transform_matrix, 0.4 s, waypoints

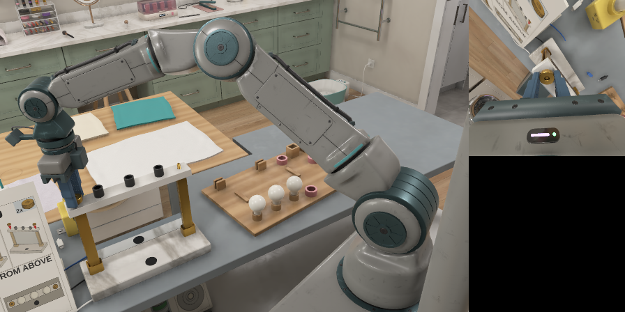R 612 304 241, 0 -1 -100, 68 -73 1, 27. Camera -158 560 759, 62 -59 -51, -71 -70 -5
matrix: 0.729 0.685 0.002 0.612 0.685 -0.729 -0.006 0.304 -0.003 0.006 -1.000 0.241; gripper: 0.027

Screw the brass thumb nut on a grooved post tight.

matrix: 0.651 0.759 0.002 0.612 0.759 -0.651 -0.006 0.304 -0.003 0.005 -1.000 0.238; gripper: 0.020
